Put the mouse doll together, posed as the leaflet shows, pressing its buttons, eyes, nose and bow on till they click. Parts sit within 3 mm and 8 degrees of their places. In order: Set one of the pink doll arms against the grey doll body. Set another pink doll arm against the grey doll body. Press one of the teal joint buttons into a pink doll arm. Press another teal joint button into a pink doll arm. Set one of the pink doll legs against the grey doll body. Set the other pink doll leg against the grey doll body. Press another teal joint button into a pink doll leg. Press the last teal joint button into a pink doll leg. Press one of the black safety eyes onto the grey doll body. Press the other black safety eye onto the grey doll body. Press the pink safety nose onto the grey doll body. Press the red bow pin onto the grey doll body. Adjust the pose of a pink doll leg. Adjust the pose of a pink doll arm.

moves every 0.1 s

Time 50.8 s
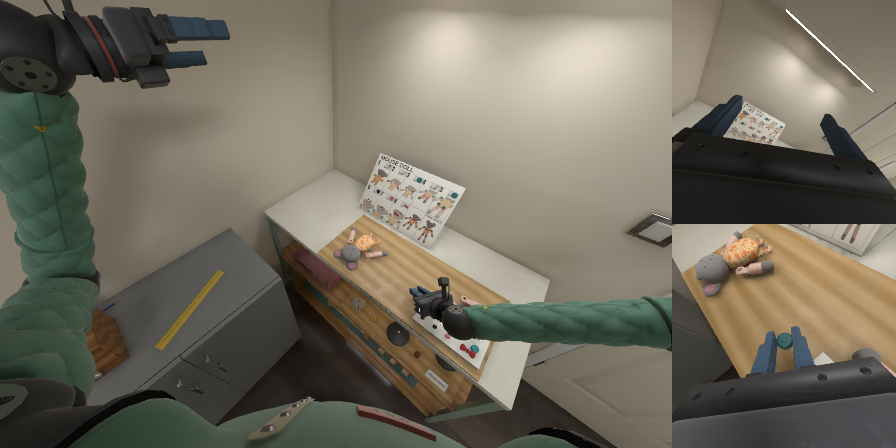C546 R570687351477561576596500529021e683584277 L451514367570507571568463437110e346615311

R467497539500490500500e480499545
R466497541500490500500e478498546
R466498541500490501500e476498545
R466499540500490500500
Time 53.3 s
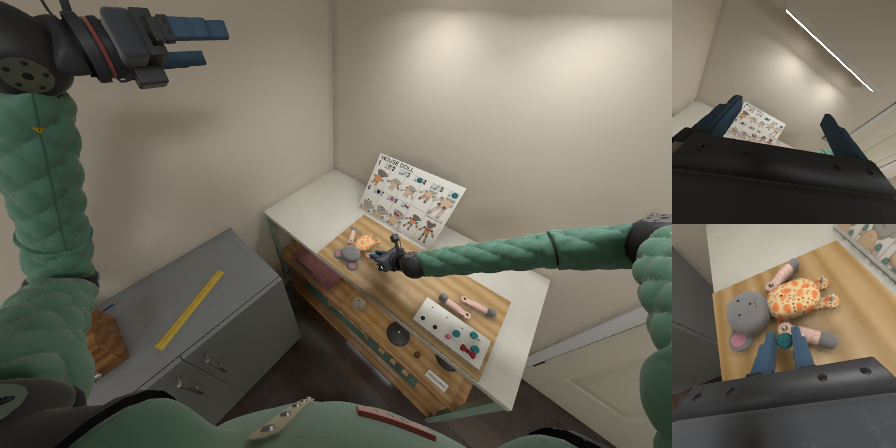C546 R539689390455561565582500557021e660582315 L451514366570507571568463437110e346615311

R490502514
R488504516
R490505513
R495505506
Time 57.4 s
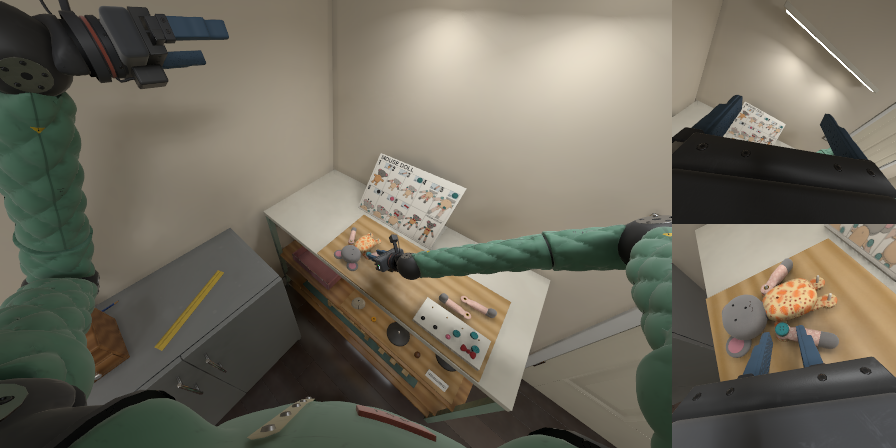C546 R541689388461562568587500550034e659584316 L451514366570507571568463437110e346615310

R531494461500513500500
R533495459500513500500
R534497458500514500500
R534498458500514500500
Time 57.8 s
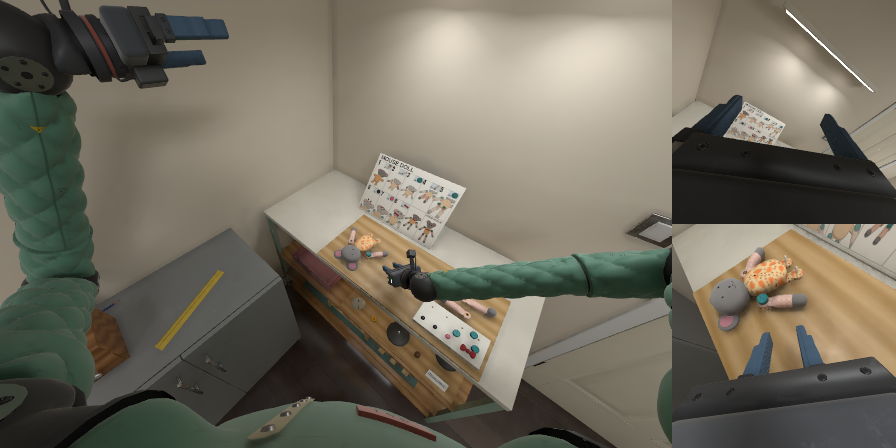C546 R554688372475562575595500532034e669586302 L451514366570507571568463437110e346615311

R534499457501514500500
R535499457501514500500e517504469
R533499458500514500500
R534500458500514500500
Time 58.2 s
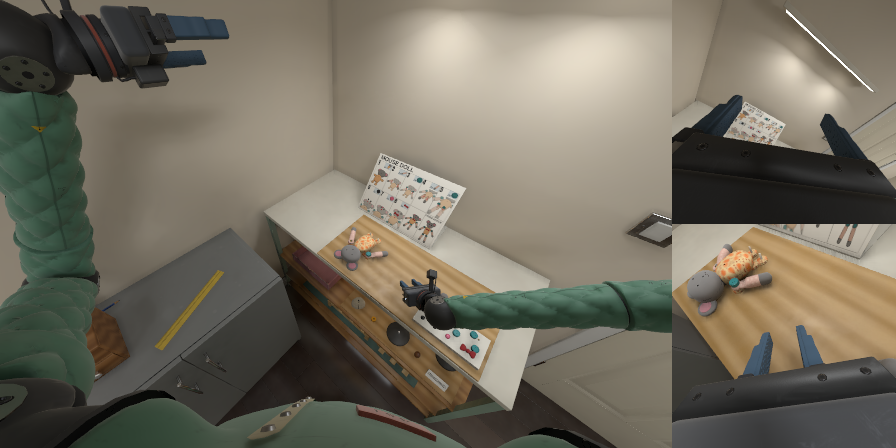C546 R568687355490561578599501512034e677588288 L451514366570507571568463437110e346615311

R534500457500514500500
R533501457500514499500
R533501457500514499500
R533502458500514500500e510499473
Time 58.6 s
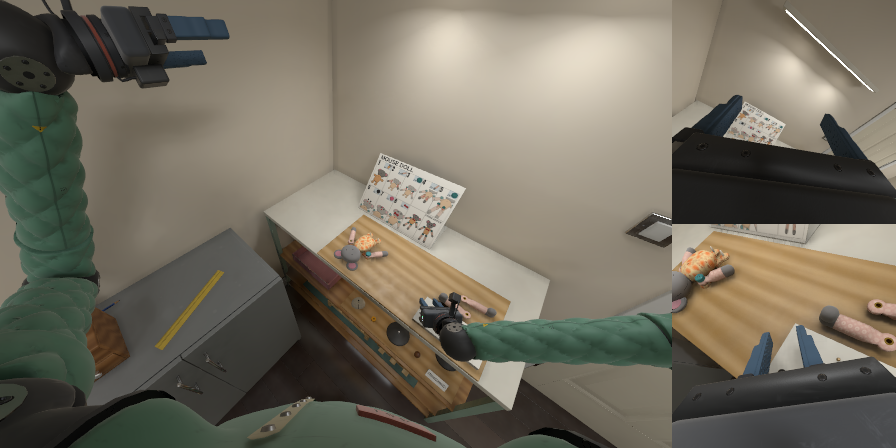C546 R583688337506561579600500492034e683589273 L451514367570507571568463437110e346615312

R533502457500514500500e510496474
R532502458500513500500e509496474
R529503462500512500500e507497477
R525503467500511499500
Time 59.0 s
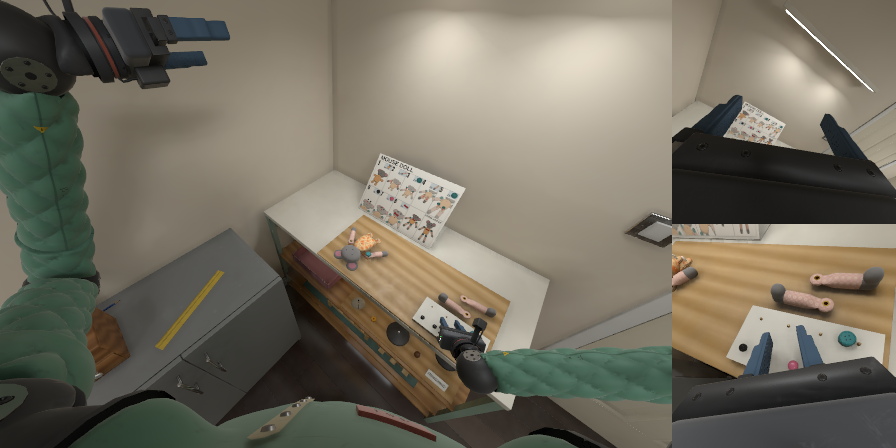C546 R594690322519562577597501476034e687587261 L451514367570507571568463437110e346615312

R518501476500508499500
R511501484500505500500
R505500493
hold
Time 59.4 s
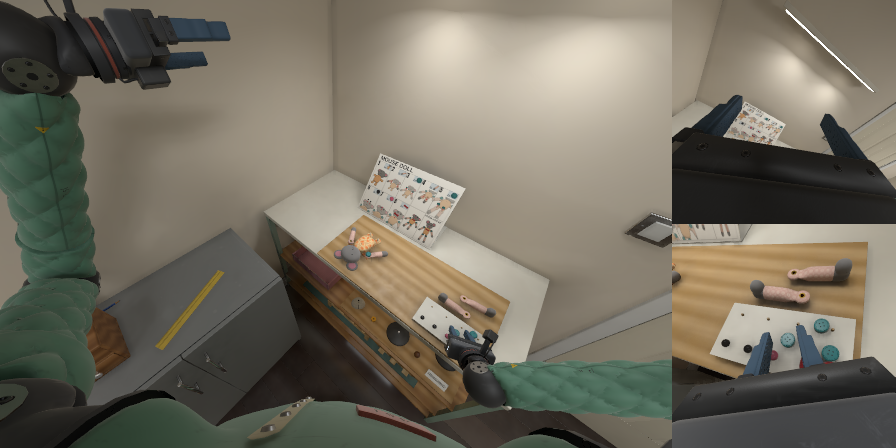C546 R600691315525562575595501468034e689587257 L451515367570507571568463437110e346615312

hold
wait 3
R498499499
hold
hold
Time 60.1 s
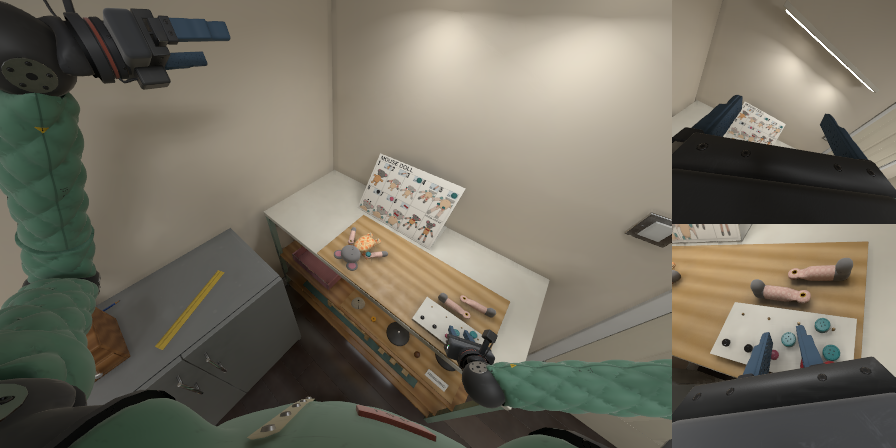C546 R599691315525562575595501468034e689587257 L451514367570507571568463437110e346615312

hold
R501503502
R503507505500500499500
R503508504
R501507501
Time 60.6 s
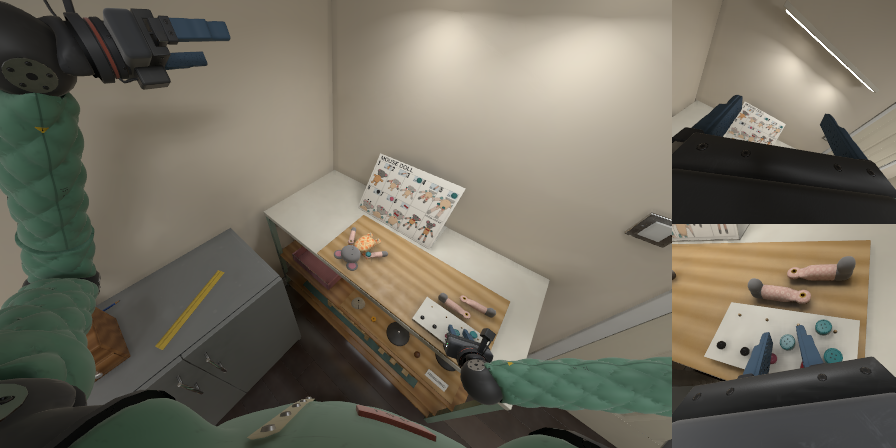C546 R600693317525561575595500468034e688588258 L451515367570507571568463437110e346615312

R499506499
R499505499
R499503499
R500501499
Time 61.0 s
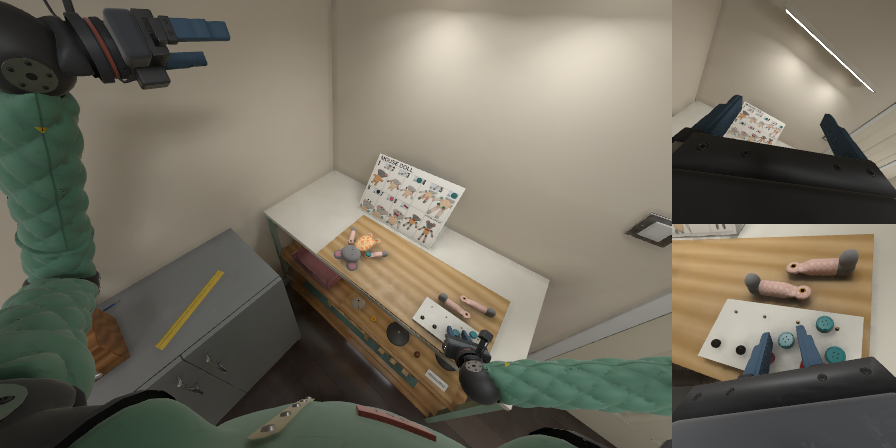C546 R600696317525561575595500468034e687590259 L451514367570507571568463437110e346615312

hold
R500500499500500500466
hold
hold
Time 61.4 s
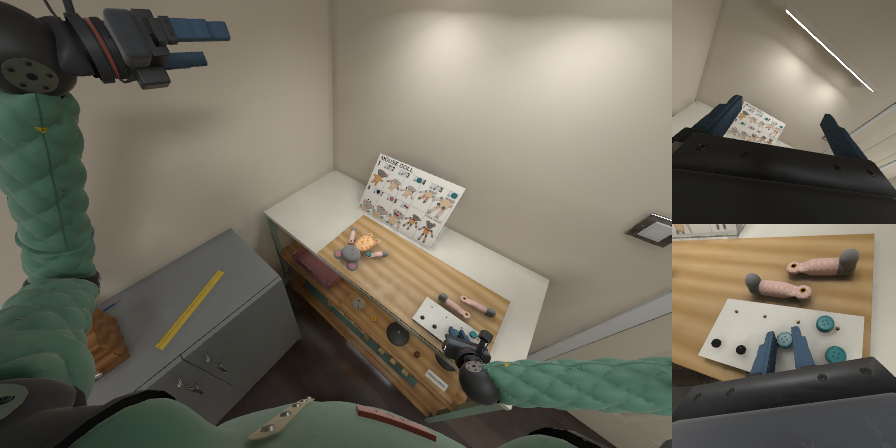C546 R600696317525561575595500468022e688590259 L451515367570507571568463437110e346615312

hold
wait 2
R500496499
R499492500
R496485504500499500500
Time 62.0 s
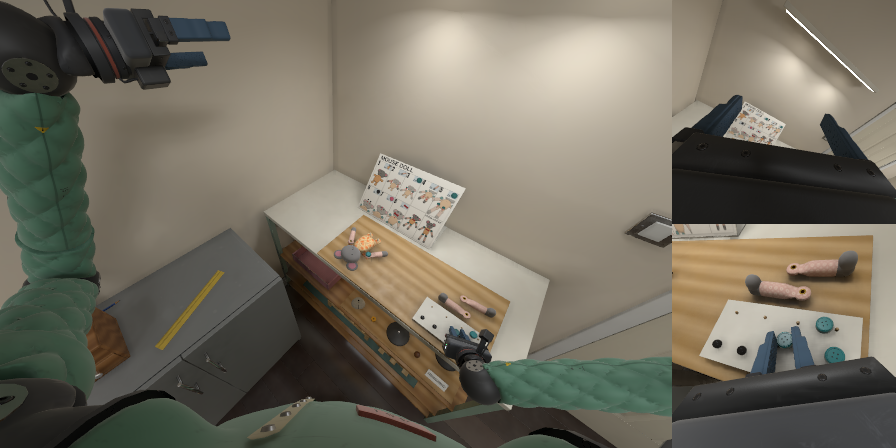C546 R600695317525562575595500468021e688589258 L451515367570507571568463437110e346615312

R490479510500496500500
R482477520500493500500e500492512
R474478529500490500500e497494521
R467481538501488500500
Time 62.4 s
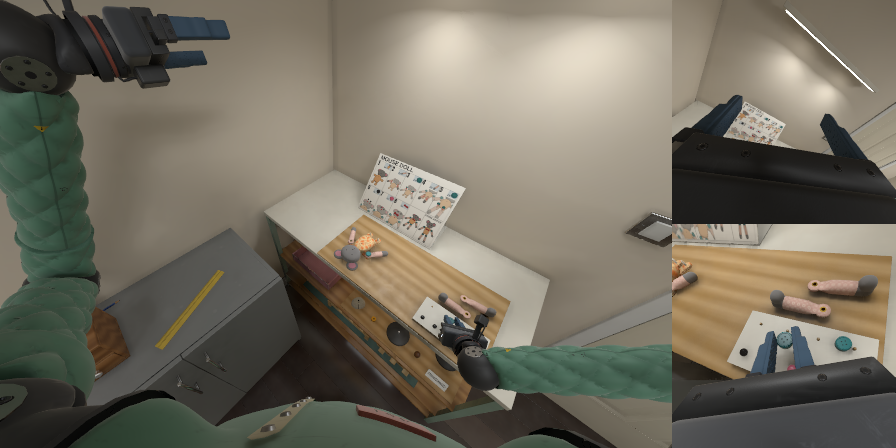C546 R594686325518562577597500477021e688585262 L451514367570507571568463437110e346615312

R464486541500488500500
R462490544500487500500
R461492544500487500500e485502541
R462494542500487501500e483500541
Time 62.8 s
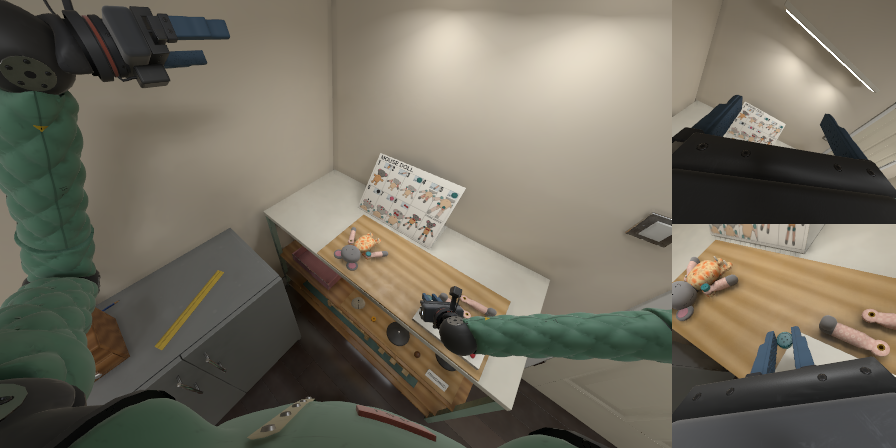C546 R578682343505562579600499494021e683587276 L451514367570507571568463437110e346615312

R461495544501487501500e481501542
R462497543500488500500e480501541
R462498543500487500500e478499542
R462498544500487500500
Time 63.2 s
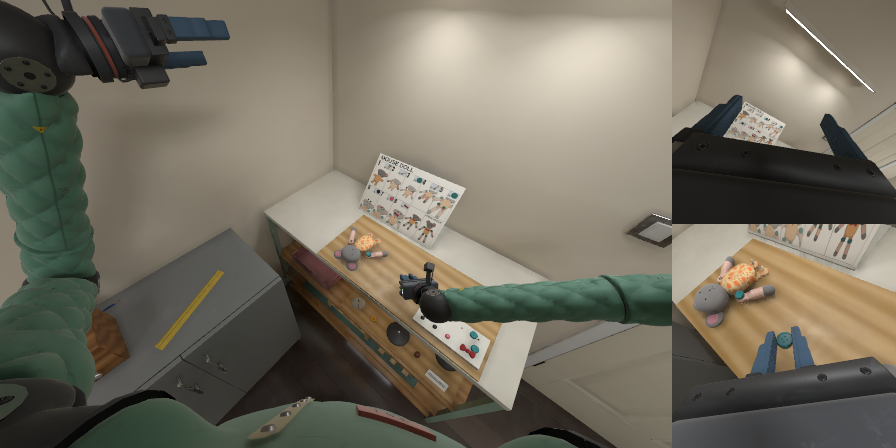C546 R562681362490562578599500513021e675587292 L451514366570507572568463437110e346615311

R462500543500487500500
R462501542500488501500
R462502542500487501500
R463503542501487500500
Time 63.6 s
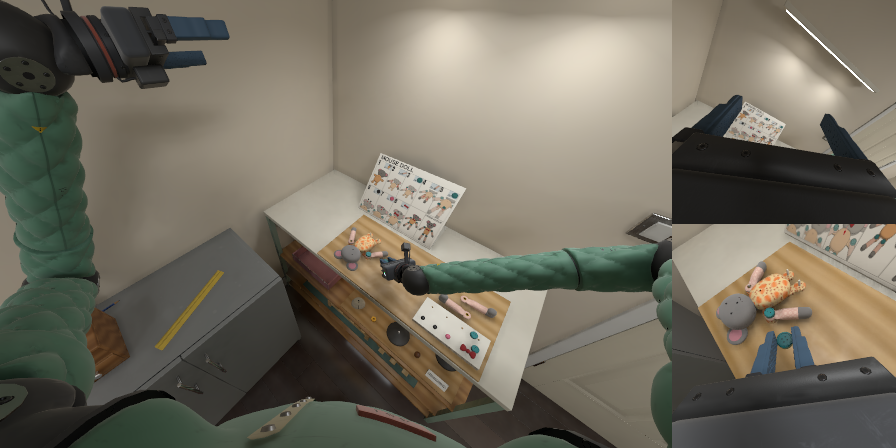C546 R547682380476562575595500531021e665587307 L451514366570507572568463437110e346615311

R463504543500487500500e467495541
R464506542500488500500e466494540
R464507541500488500500e464496538
R467508536500489500500e466498533
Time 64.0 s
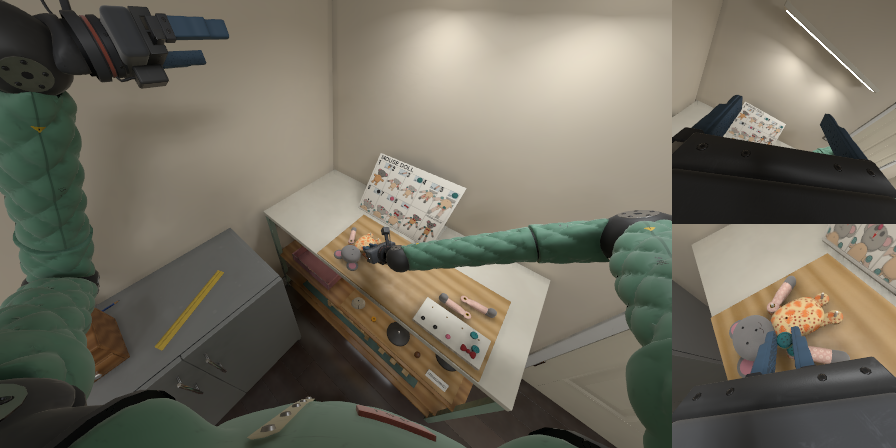C546 R531686398463561570588500547021e652585323 L451514366570507572568463437110e346614311

R472508531500490500500e468500528
R482506521500493501500e477501519
R489503513500495501500
R496501505
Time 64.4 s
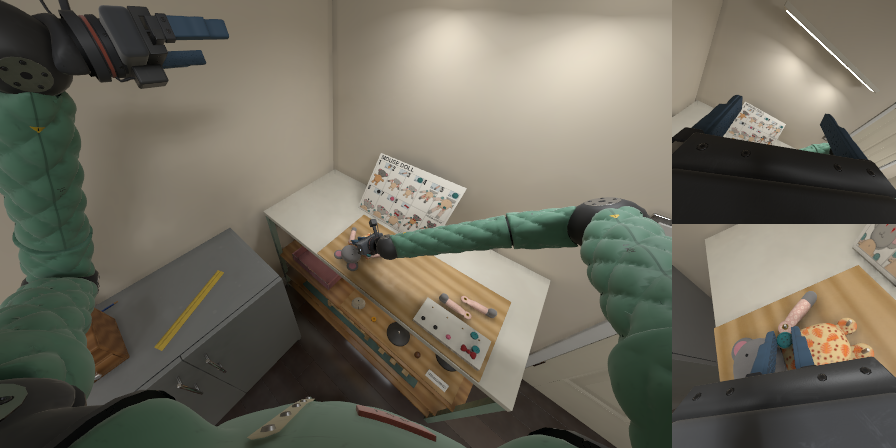C546 R522689408455561565582500557021e644584330 L451514366570507571568463437110e346614310

hold
hold
hold
R500499499
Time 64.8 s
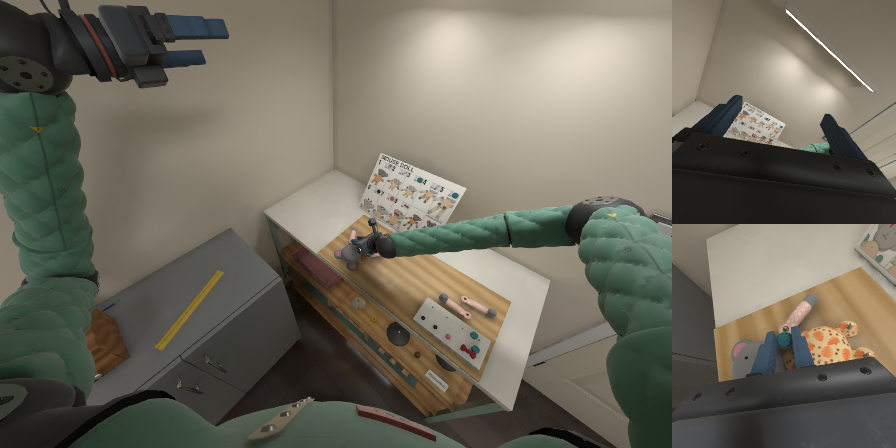C546 R522689409454561564582500558021e643584331 L451514366570507571568463437110e346614311

hold
hold
hold
hold
R502499499
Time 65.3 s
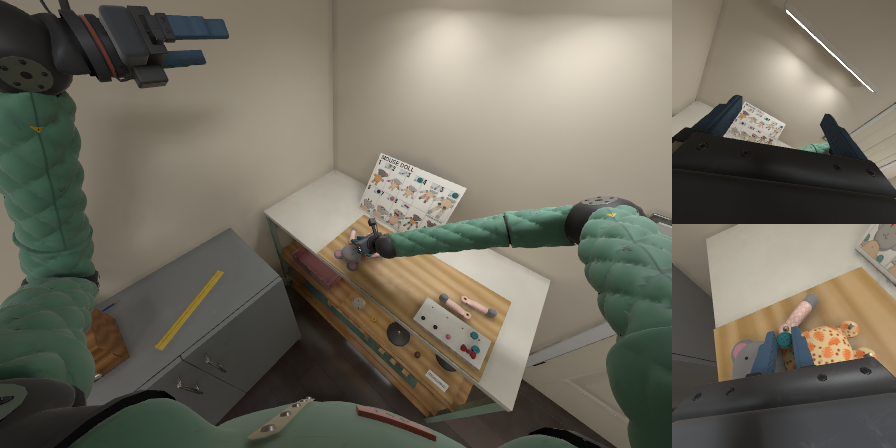C546 R521689409454561564582500558021e643584331 L451514366570507571568463437110e346614311

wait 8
R501498498
hold
R501498499
hold
hold
hold
hold
hold
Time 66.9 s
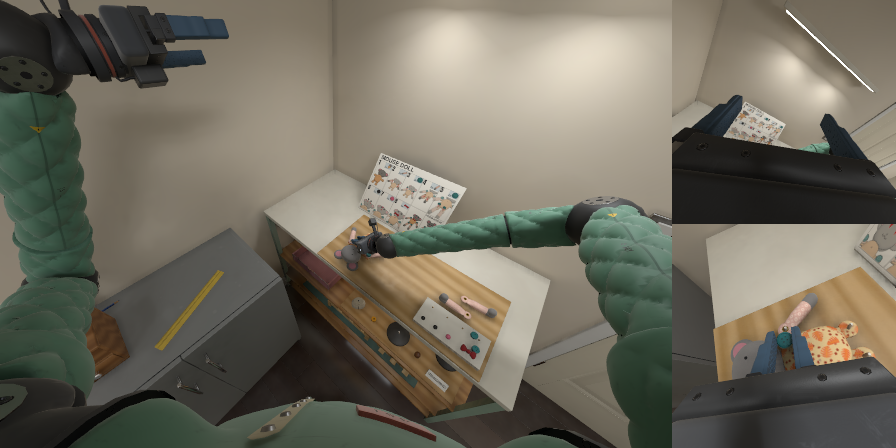C546 R522689409454561564582500558021e643584331 L451514366570507571568463437110e346614311

R496500506
R492502512
R491504514
R493504512
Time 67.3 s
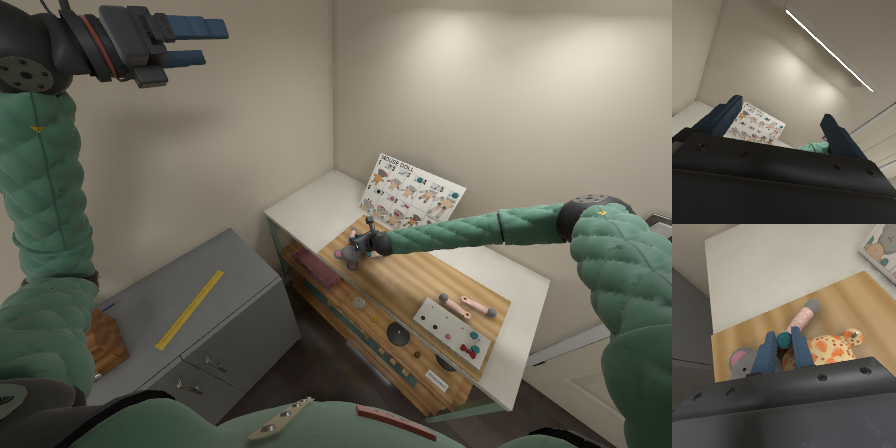C546 R519690413454561564582500558021e639585334 L451514366570507571568463437110e346614311

R496505507
R499505502
R501505499
R501505499
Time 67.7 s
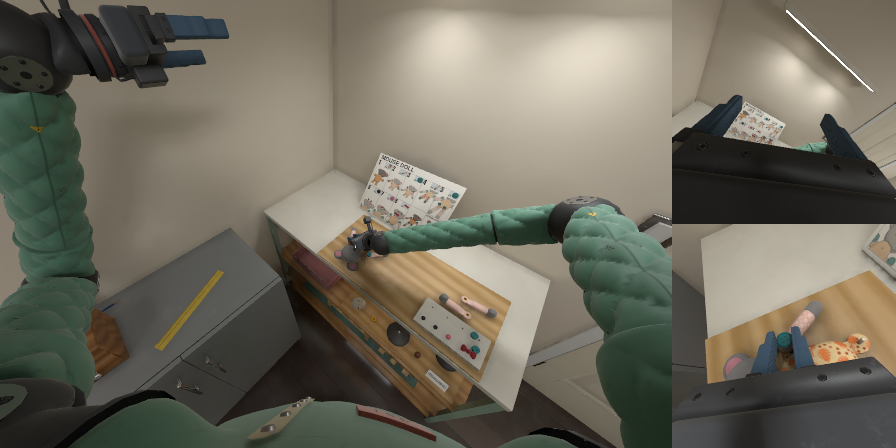C546 R518693415454561564582500558021e637587334 L451514366570507571568463437110e346614311

R501506499
R501507499
R501506498
hold
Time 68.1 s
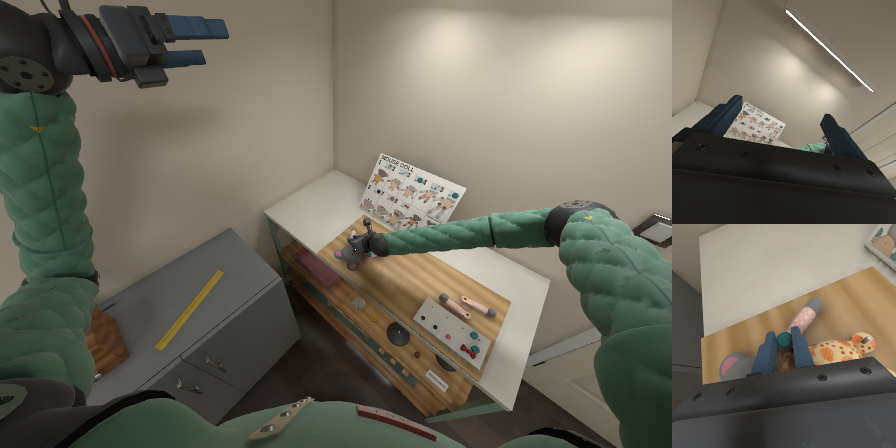C546 R518695415454561565582500558021e637590334 L451514366570507571568463437110e346614311

R501500498
R501496498
R501494498
R501492499
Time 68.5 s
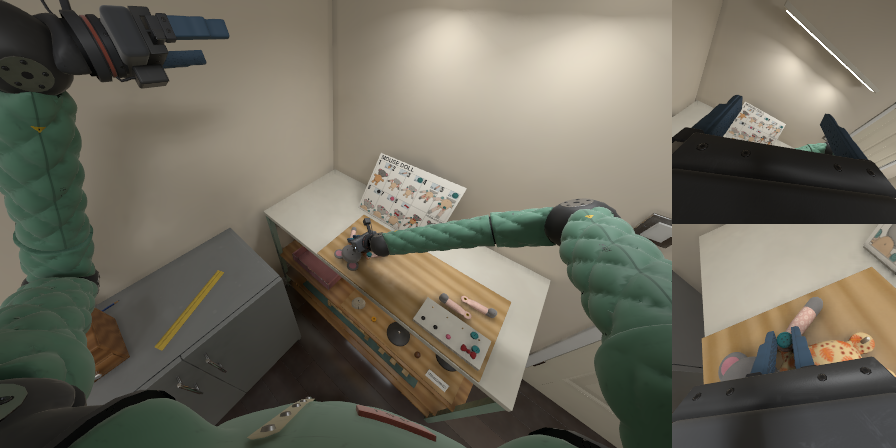C546 R518694415454561565582500558021e637588334 L451514366570507571568463437110e346614311

hold
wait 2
R501498499
hold
hold
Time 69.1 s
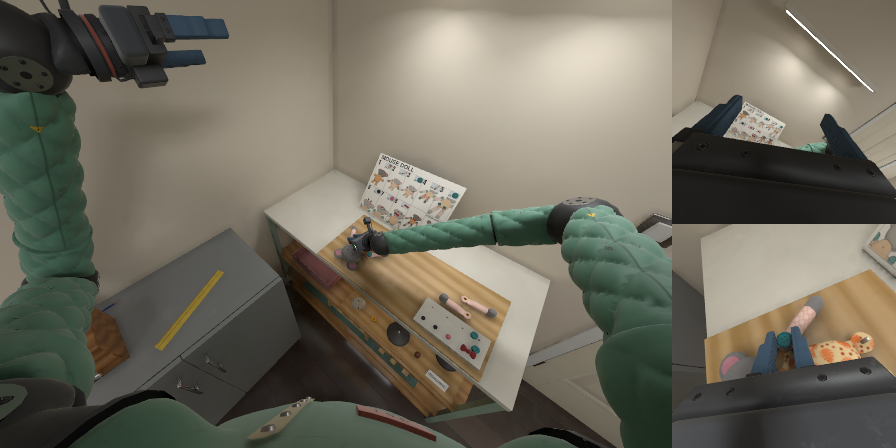C546 R518693415454561564582500558021e637587334 L451514366570507571568463437110e346614311

R501501499
R501503499501500500513
hold
R501500498500500500500
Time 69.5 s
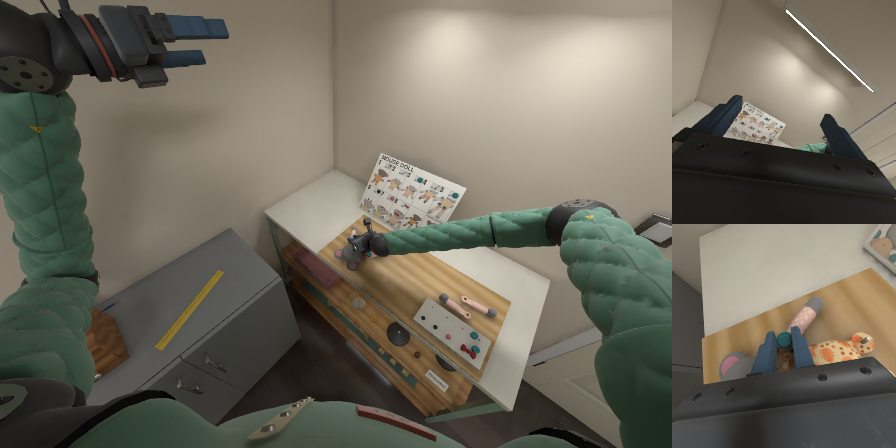C546 R518695415455561565582500558029e637589334 L451514366570507571568463437110e346614311

hold
hold
hold
R501495499
R502491498
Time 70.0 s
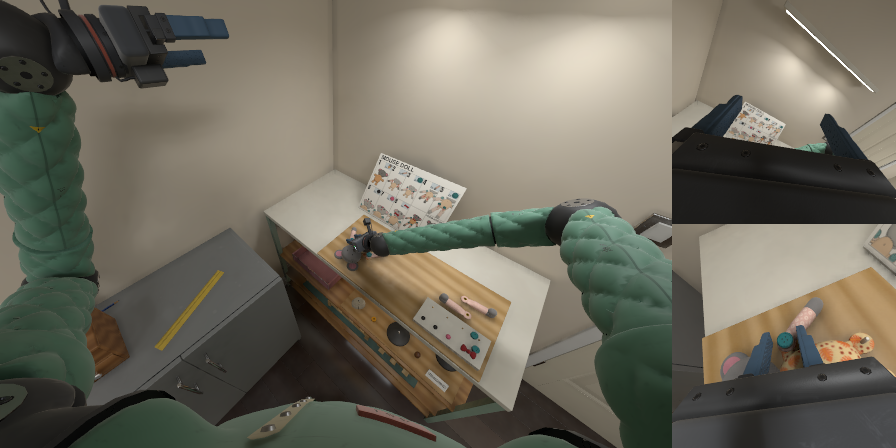C546 R518694415455561565582500558034e637588334 L451514366570507571568463437110e346614311

R507486493
R515483487499499499504
R525481479499498499500
R533482472499498499500
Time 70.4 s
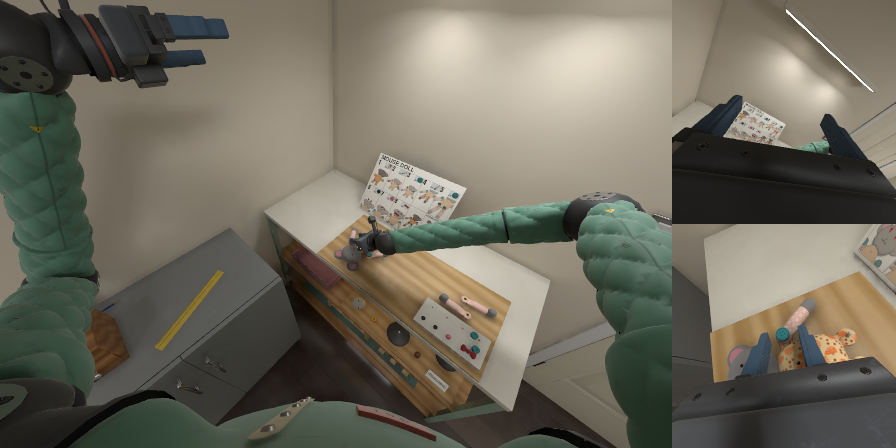C546 R523688410454562564581500559038e644581331 L451514366570507571568463437110e346614310

R539487466498498499500
R541490464498497499500
R544493463498497499500
R544495462499497499500
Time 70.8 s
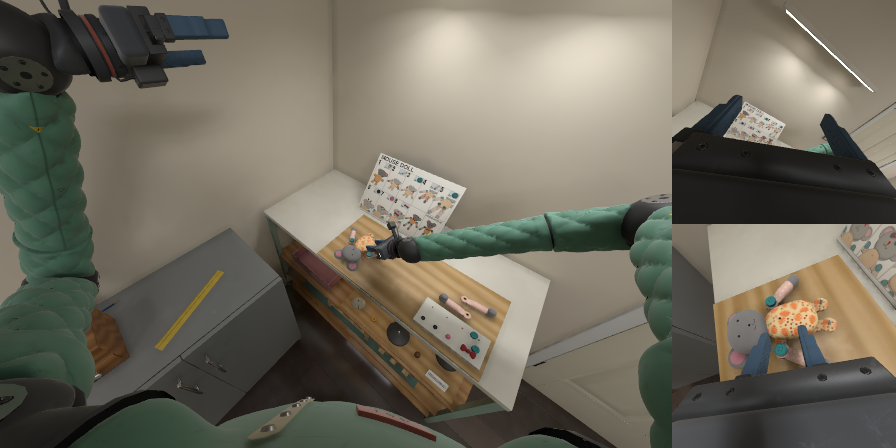C546 R540684396453565561579500561038e659574319 L451514366570507571568463437110e346614311

R542496463499497499500
R543497463498497499500
R543498463498497499500
R544500463498498498500
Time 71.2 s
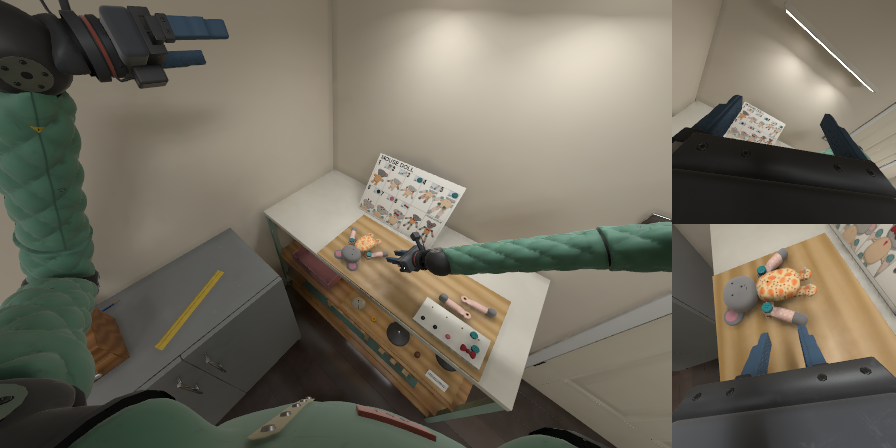C546 R558683380452567557577500564038e673569303 L451514366570507571568463437110e346615311

R542500463498498498500
R543500463498497499500
R544501463498497499500
R543502463499498499500
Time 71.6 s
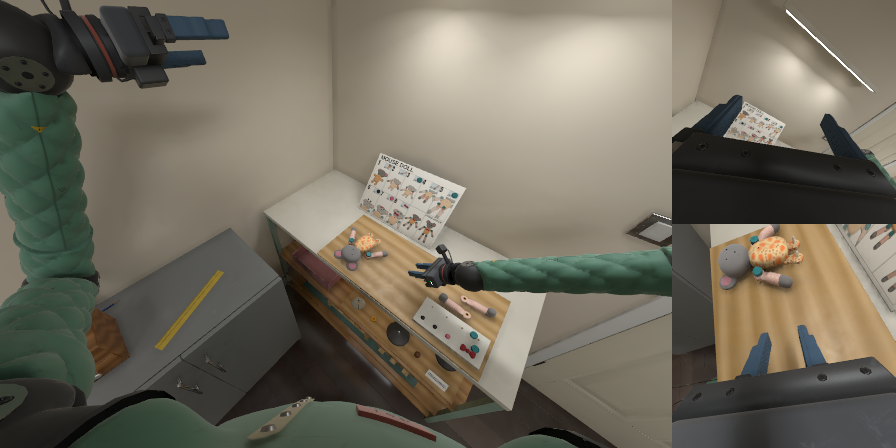C546 R576683365452569554574500567038e684563284 L451514366570507571568463437110e346615311

R542503463499498498500
R542504463498497498500
R542505463498497499500
R540506465498498499500
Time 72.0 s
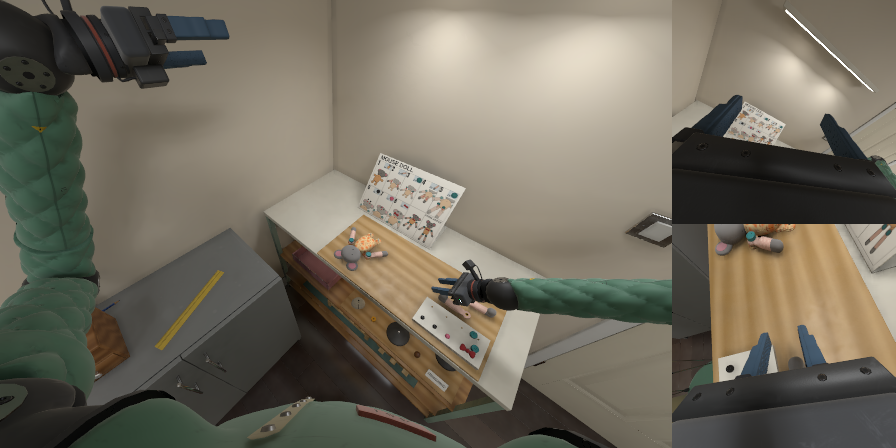C546 R594685350451571551572500570038e691559265 L451514366570507571568463437110e345615311

R537507467499498498500
R530505474499498499500
R522504480499498499500
R514502487
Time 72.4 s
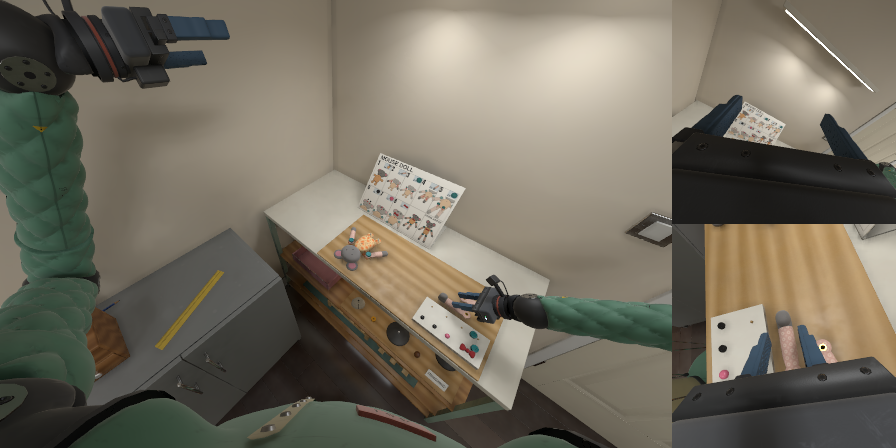C546 R607688339451572549570500571038e694557250 L451514367570507571568463437110e345615312

R507501493
R502499498
hold
hold
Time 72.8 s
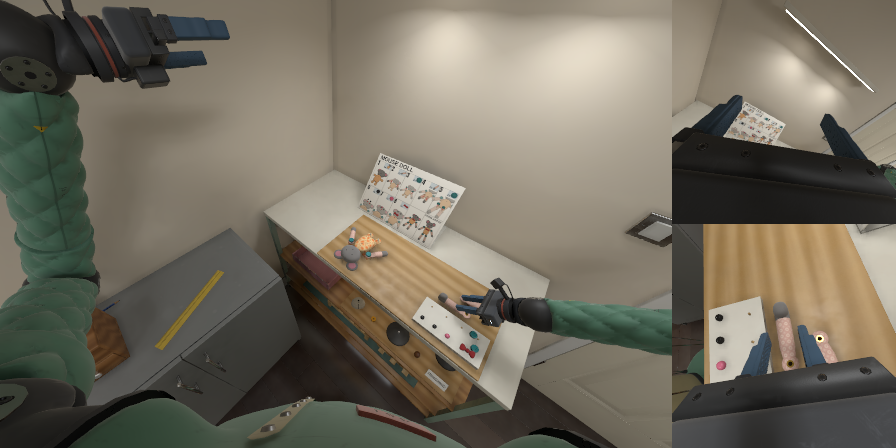C546 R609689338451573548570500572038e695557248 L450514367570507571568463437110e345615312

hold
hold
hold
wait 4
R497497500500500500500
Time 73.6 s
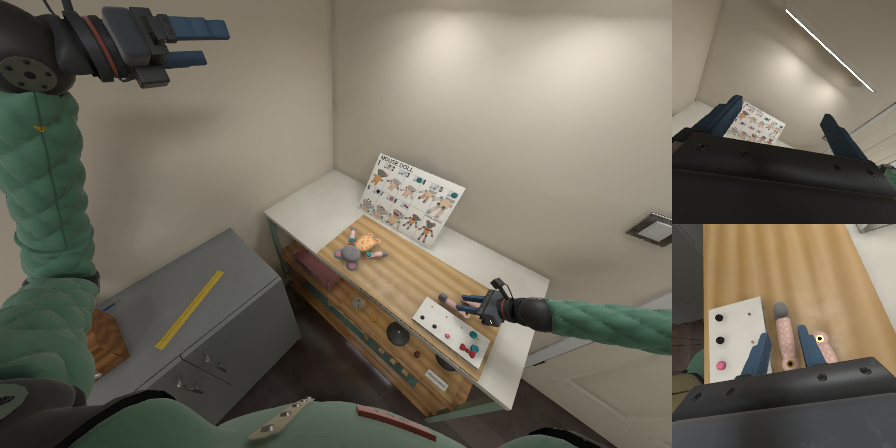C546 R609689338451573548570500572038e695557248 L451514367570507571568463437110e345615312

hold
hold
hold
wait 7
R495505502
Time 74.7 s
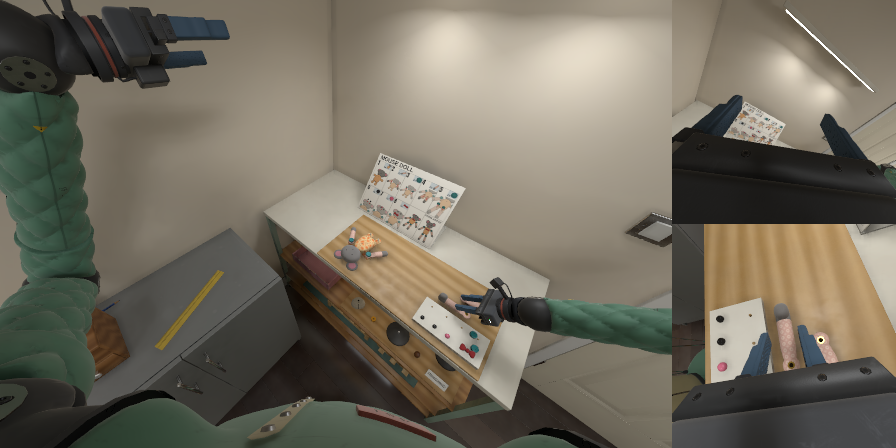C546 R608689338451573548570500572038e695557248 L451514367570507571568463437110e345615312

R492512505
R493518504
R496520502
R499516500
